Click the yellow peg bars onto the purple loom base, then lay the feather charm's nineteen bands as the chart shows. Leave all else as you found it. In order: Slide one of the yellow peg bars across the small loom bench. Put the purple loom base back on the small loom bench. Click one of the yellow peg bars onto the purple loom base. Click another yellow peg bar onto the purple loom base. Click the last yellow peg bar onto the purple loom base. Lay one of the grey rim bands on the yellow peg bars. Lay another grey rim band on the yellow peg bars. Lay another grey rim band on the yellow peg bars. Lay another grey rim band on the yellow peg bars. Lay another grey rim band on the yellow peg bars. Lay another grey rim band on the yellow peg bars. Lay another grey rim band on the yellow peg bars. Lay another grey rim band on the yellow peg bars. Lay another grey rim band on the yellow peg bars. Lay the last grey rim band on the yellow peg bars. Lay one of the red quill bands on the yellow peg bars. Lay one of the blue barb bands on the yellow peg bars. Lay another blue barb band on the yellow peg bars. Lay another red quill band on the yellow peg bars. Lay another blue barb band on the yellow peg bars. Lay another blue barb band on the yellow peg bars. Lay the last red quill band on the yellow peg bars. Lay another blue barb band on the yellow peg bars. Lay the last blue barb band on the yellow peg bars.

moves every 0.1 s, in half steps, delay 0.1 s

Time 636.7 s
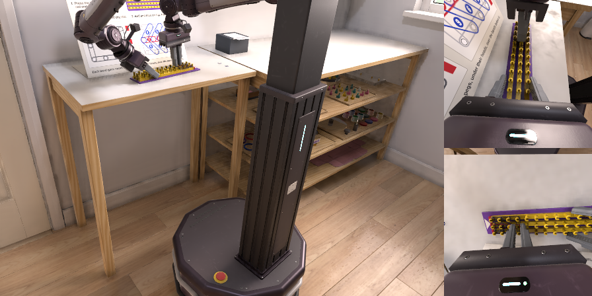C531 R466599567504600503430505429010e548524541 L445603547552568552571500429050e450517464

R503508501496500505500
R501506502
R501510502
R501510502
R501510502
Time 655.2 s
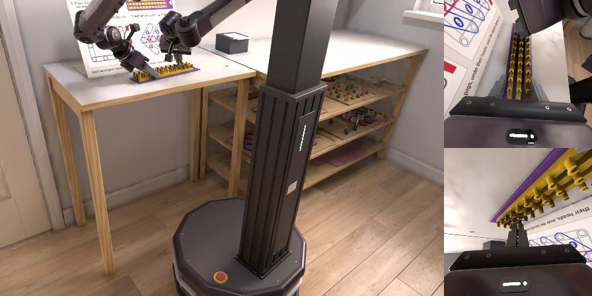C531 R468597573505574567400500507001e536520547 L445603547552568552571500429050e450517463

R504498521
R504498521
R504500521500500500500
R505502520
R504504514
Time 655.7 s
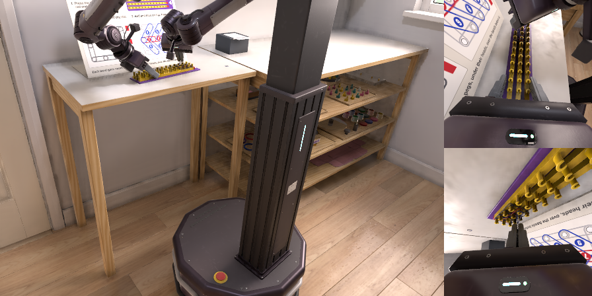C531 R468596578505574567400500507001e538520549 L445603547552568552571500429050e450517463

R502506503
R499506498
R496506498
R494504499
R493502500500500500497
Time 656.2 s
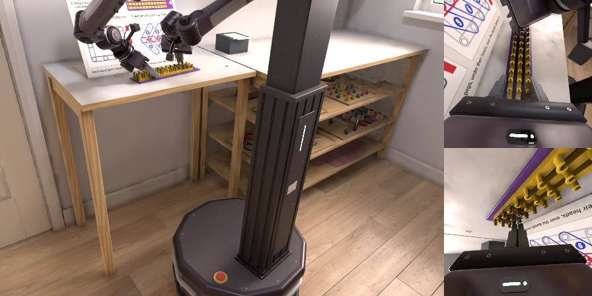C531 R467598577505574567400500507001e537520548 L445603547552568552571500429050e450517464

R492498503
R492496503
R488496503
R485498502e490494504
R484498505e491494508
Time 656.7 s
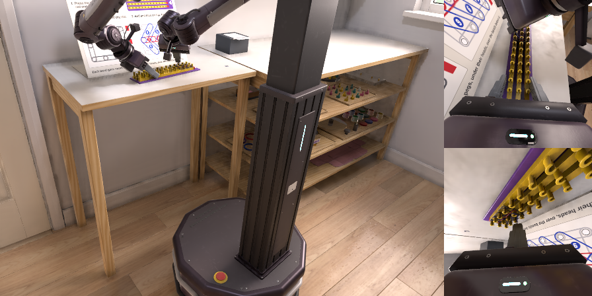C531 R465597577505575566400500507000e534519547 L445603547552568552571500429050e450517464

R486500508e493494507
R491506508e495496503
R495510508e499498503
R505506504
R515502505
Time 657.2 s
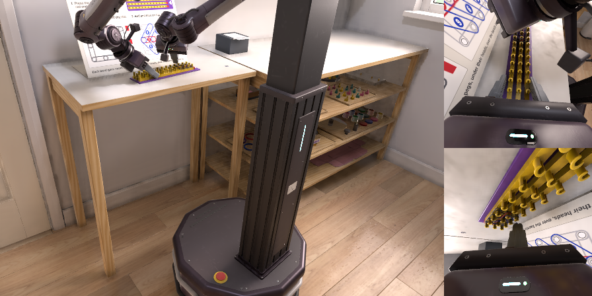C531 R464599578505575566400501507000e534518549 L445603547552568552571500429050e450517464

R514502503
hold
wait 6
R502500503500500500514
R502500503500500500509
hold
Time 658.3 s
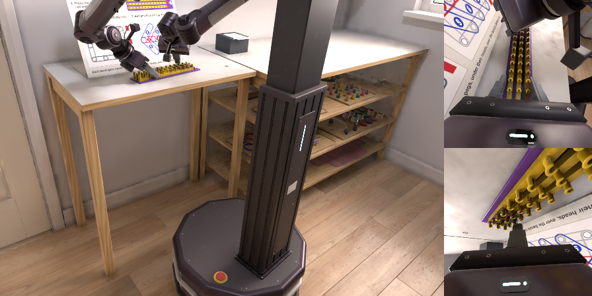C531 R465599578505575566400500507000e535519550 L445603547552568552571500429050e450517464

hold
hold
R507498503
R502494499500498500506
R500486500
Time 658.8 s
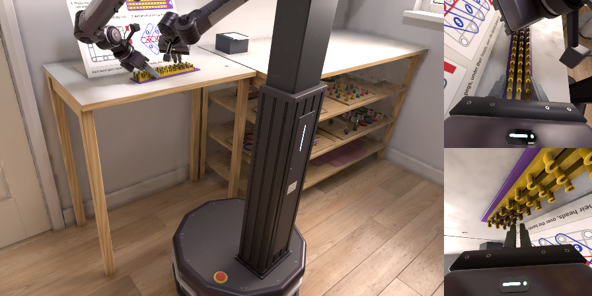C531 R465599578504575566400500507007e536519550 L445603547552568552571500429050e450517464

R500478500
R502482499
hold
hold
hold
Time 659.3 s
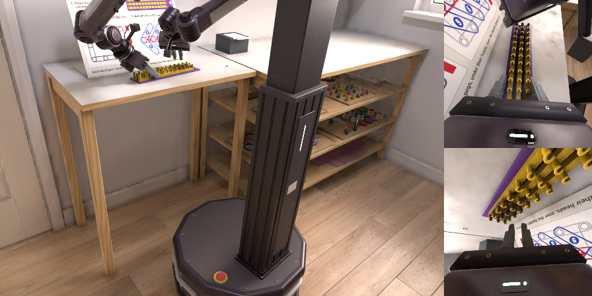C531 R465595578504575567400500506014e536519552 L445603547552568552571500429050e450517464

hold
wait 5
R500500496491492496500
R498498489480480491500
R498498482469468484500
R498496478460458480500
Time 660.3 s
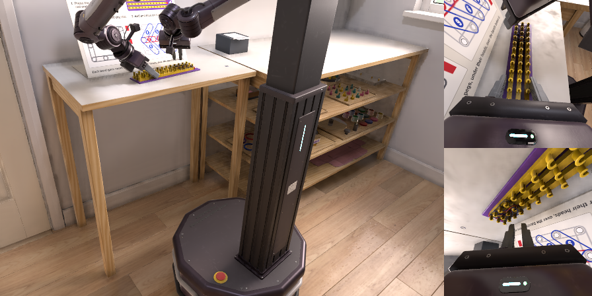C531 R465595576501583556401507491014e542520554 L445603547552568552571500429050e450517464

R499496479459454476500
R502498480462454472500
R502500477466454467500
R502502477469454465500
R505506481474460469500
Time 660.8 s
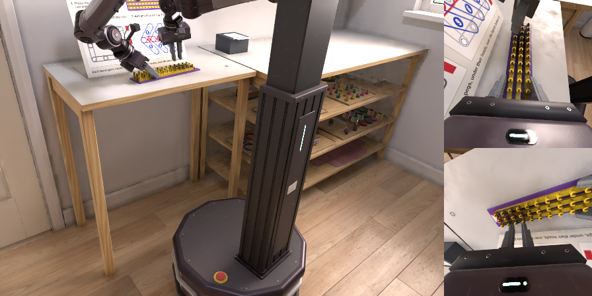C531 R465595570510596525419522445014e546522550 L445603547552568552571500429050e450517464

R503508486480470475500
R502510492489482486500
R501510497
hold
R501502502
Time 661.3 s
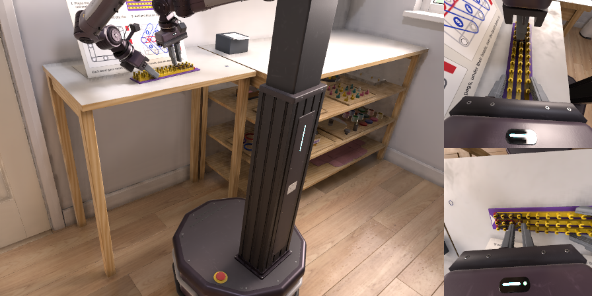C531 R465597568518597518432525432014e542521548 L445603547552568552571500429050e450517464

hold
hold
R500500500500500500496
hold
hold
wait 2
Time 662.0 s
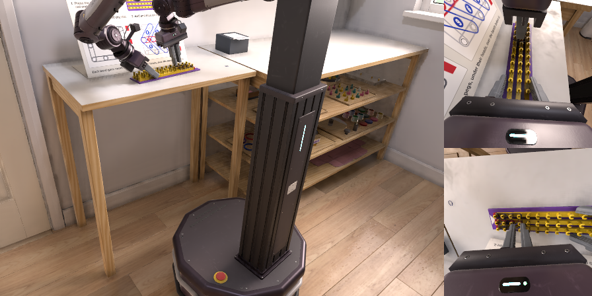C531 R465597568518597518431525432010e542521548 L445603547552568552571500429050e450517464

hold
R501502502
R501506502
R500506500
R500504500
R499504498
R497502495498500501500
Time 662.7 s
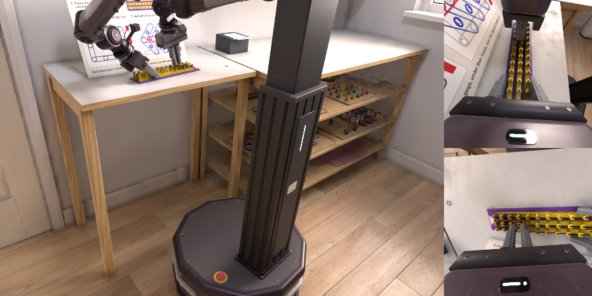C531 R465598568518597518431525432010e541521548 L445603547552568552571500429050e450517464

R497502495490500511500
R499504498479500520500
R500504500477500524500
R500504500480500522500
R500506500487500513500
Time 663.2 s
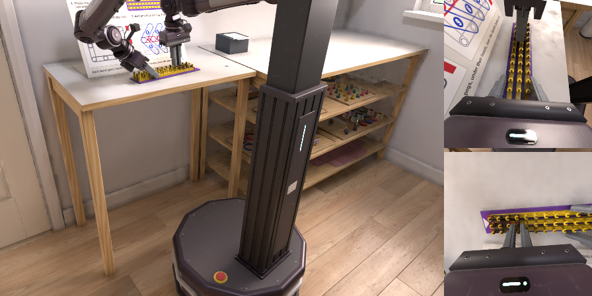C531 R465599567502600502429503429009e547524540 L445603547552568552571500429050e450517464

R502506499
R503508501
R503510501
R501508502
R501506502
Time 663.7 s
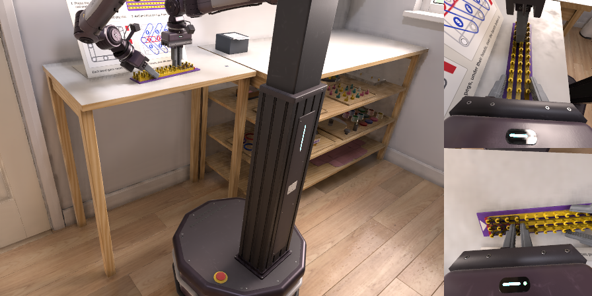C531 R465601567500600500429500429010e547524538 L445603547552568552571500429050e450517464

R501506502
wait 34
R501500502
R500496500
R502496499
R502494499
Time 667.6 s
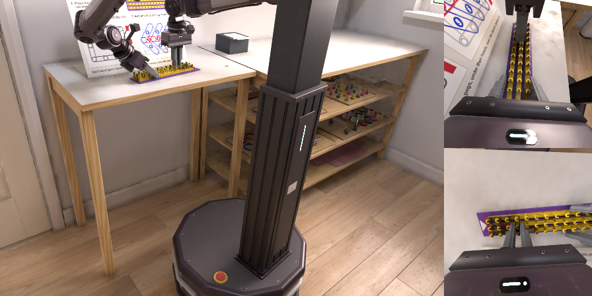C531 R465601567500600500429500429010e548524538 L445603547552568552571500429050e450517464

R500492500
R501492502
R501490502
R500488500
R500484500
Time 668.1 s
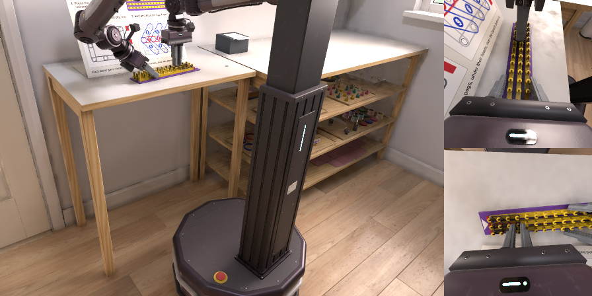C531 R465598567500600500429500429010e548524538 L445603547552568552571500429050e450517464

R502482499
R500486500
hold
R501500502
hold
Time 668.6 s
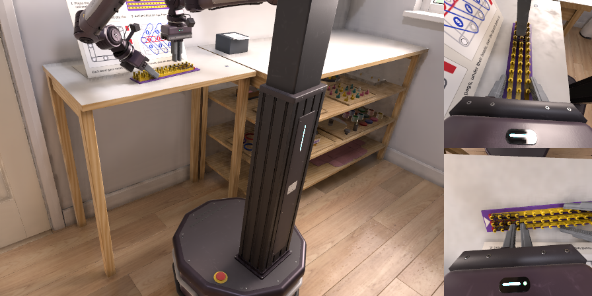C531 R465595567500600500429500429010e549524539 L445603547552568552571500429050e450517464

hold
R500500500
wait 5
R501496502513500487504
R504492502525500475500
R506502506523500476500
R505512504517500482500
R501512502511500491500
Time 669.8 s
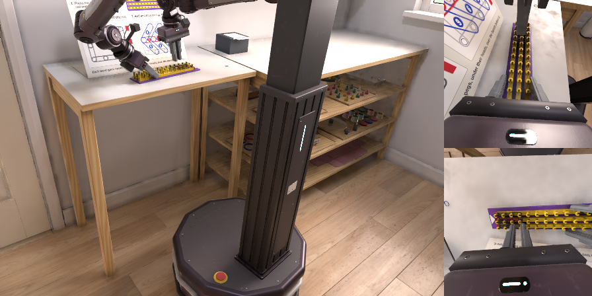C531 R466595568515598515431521431014e544522548 L445603547552568552571500429050e450517464

R500510500
hold
hold
hold
R500500500500500500496
hold
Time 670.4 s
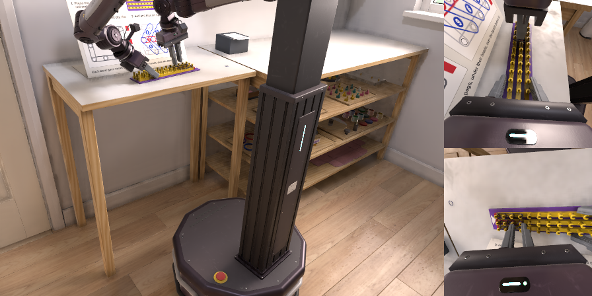C531 R466597568517597518431525432014e543522548 L445603547552568552571500429050e450517464

hold
hold
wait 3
R501502502
R501506502
R500506500
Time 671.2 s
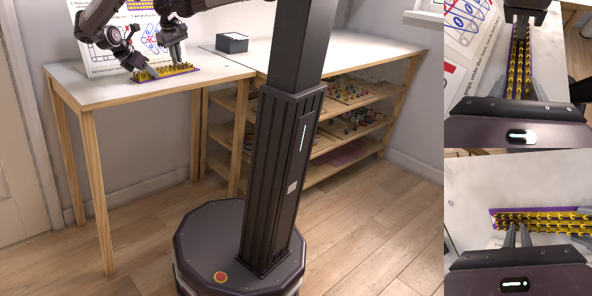C531 R466597568517597518431525432010e543521548 L445603547552568552571500429050e450517464

R499506498
hold
R496500498498500501500
R496502498489500509500
R499504498479500520500
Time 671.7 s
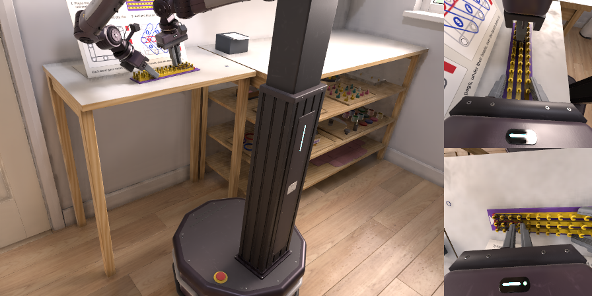C531 R465598567516597516431523431010e543522547 L445603547552568552571500429050e450517464

R503506501477500524500
R503504501479500520500
R503506501488500512500
R501506502
R501506502
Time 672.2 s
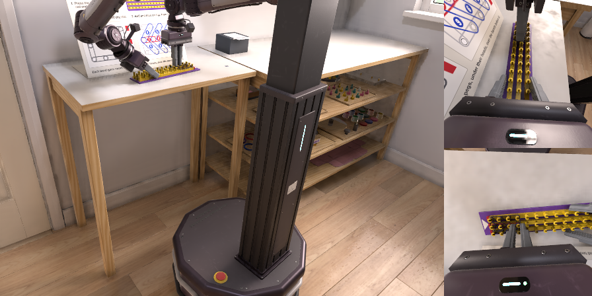C531 R465600567500600500429500429009e548524539 L445603547552568552571500429050e450517464

R501508502
R501508502
R501508502
hold
hold
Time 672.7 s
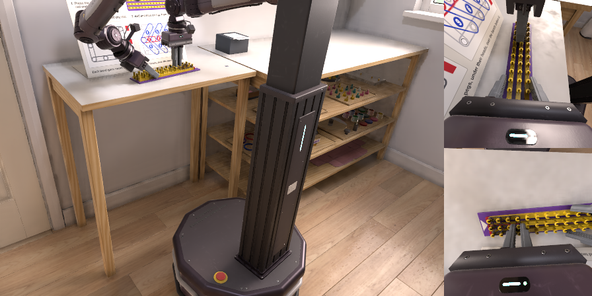C531 R465601567500600500429500429010e548524539 L445603547552568552571500429050e450517464

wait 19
R501502502
R500498500
R500496500
R502494499
R503492501
R501492502
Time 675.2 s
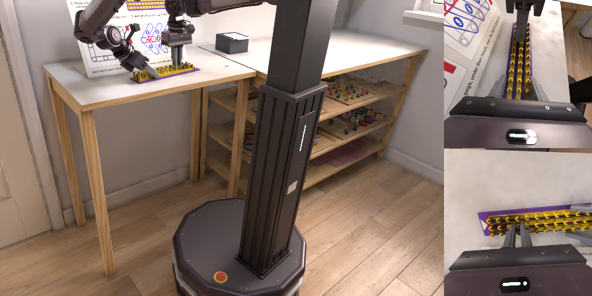C531 R465600567500600501429501429010e548524539 L445603547552568552571500429050e450517464

R500490500
R500486500
R503484501
R503482501
R500488500
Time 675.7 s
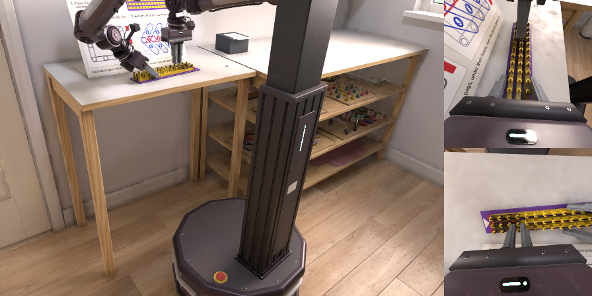C531 R465596568500600501429501429010e549524539 L445603547552568552571500429050e450517464

R500496500
hold
R500500500498500501500
hold
hold
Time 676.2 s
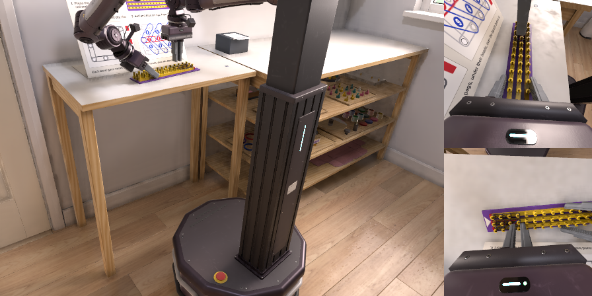C531 R465595567500600500429500429010e549524539 L445603547552568552571500429050e450517464

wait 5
R519500512503496508504
R542500526504490518500
R566502542507484531500
R582500553508480540500
R592500558510478543500
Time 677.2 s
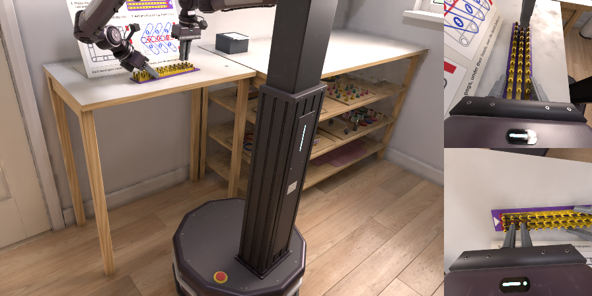C531 R476595574482598503437491423010e566525527 L445603547552568552571500429050e450517464

R592500558512478542500e528480412
R589500553511480540500e515488456
R584498549510480539500e520498497
R583500547509480537500e527504528
R579504545506482536495
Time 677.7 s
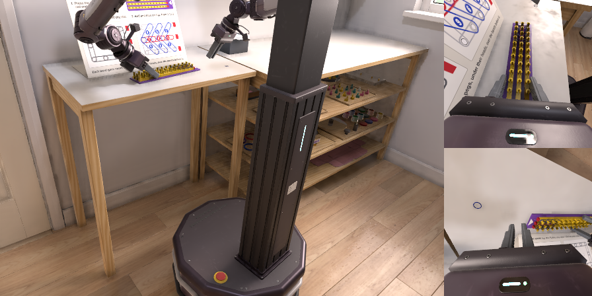C531 R501595589446584506459480411014e573522518 L445603547552568552571500429050e450517464

R560512533505486530500
R532524518503492517500
R513528506501496506500
R503522501
R500514500
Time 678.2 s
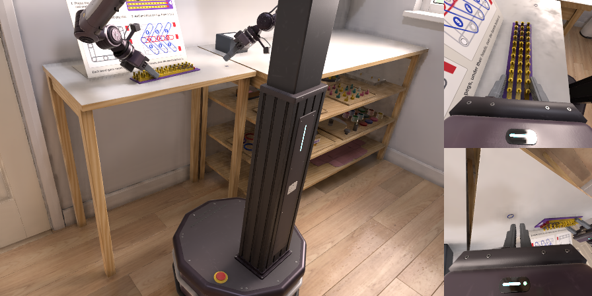C531 R512600595431572502472476407008e578523526 L445603547552568552571500429050e450517464

hold
hold
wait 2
R499500498
R498500497
hold
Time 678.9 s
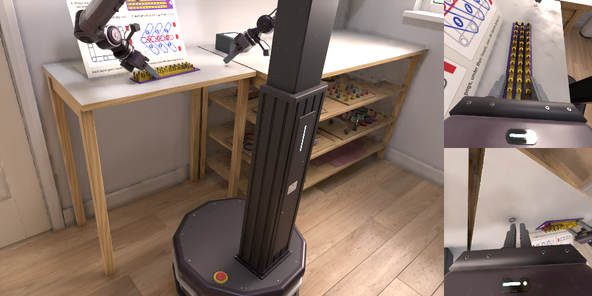C531 R512601595431572502472476407008e578523526 L445603547552568552571500429050e450517464

hold
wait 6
R499504498
R497510499
R498512501
R500510500
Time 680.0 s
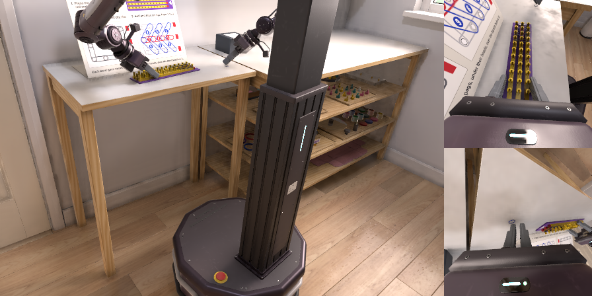C531 R512603595431572502472476407008e577523527 L445603547552568552571500429050e450517464

R501504502508500497500
R502502503516500495500
R501504502522500494500
R500504500525500494500
R501502497522500494500
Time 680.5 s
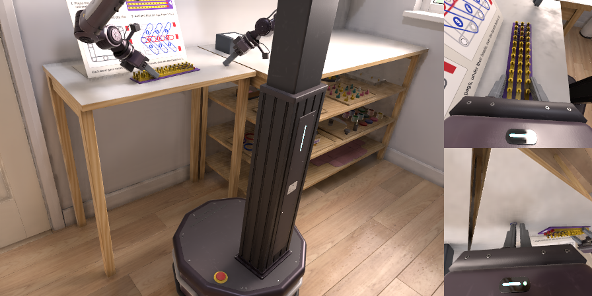C531 R512604595434574513471491405007e578522521 L445603547552568552571500429050e450517464

R499502498517500494500
hold
R500502500
hold
R500502500500500500497
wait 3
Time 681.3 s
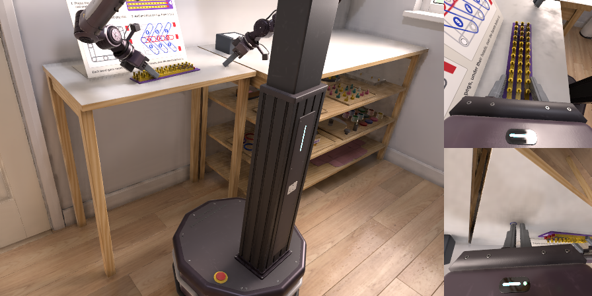C531 R512604595436574519472500404007e578521517 L445603547552568552571500429050e450517464

hold
hold
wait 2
Re508500502
Re536496516
R499502498500500500500e558492530
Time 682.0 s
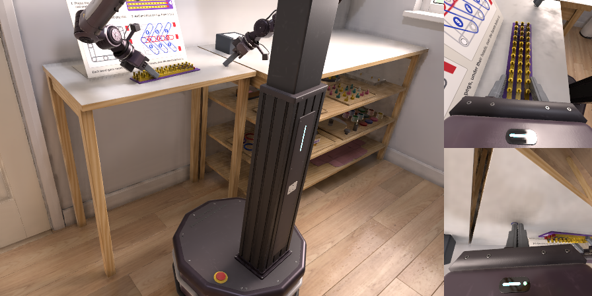C531 R512604595436574519471500404001e582521519 L445603547552568552571500429050e450517464

Re563488537
Re560486543
Re557482547
Re552482550
Re547480553
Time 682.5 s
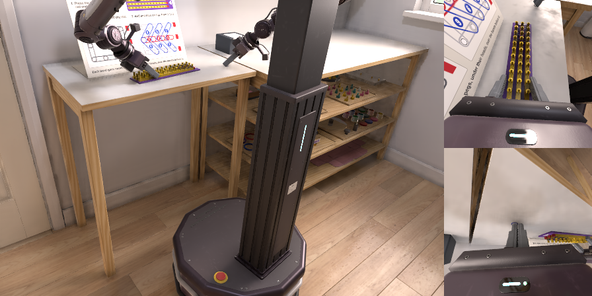C531 R512604595436574519471500404001e598517530 L445603547552568552571501429050e450517464

R497502499e542478556
R497500499e536476558
R497490499e528480537
R496474498e523482521
R486454492500504500500e520486502
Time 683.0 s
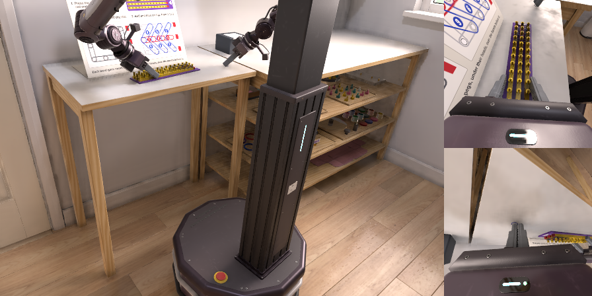C531 R512603595436574519471500404001e607511542 L445603547552568552571500429050e450517464

R473442484500508500500
R452448471500514500500
R433464464500520500500
R420480458500524500500
R418490454502528499500
